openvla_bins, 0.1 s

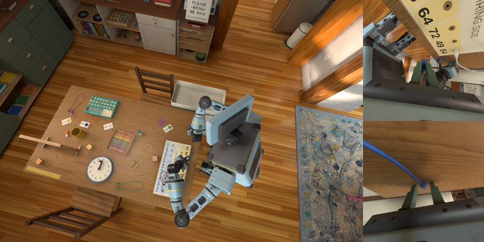R 92 54 1478, -19 -41 89, -97 20 -11, 32. L 56 306 1252, 54 -15 83, -61 -75 25, 12. Base. Camera 1417, 4 -34 -94

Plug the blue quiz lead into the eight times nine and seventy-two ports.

127 128 128 129 128 128 0 128 128 128 128 128 128 0 128 128 128
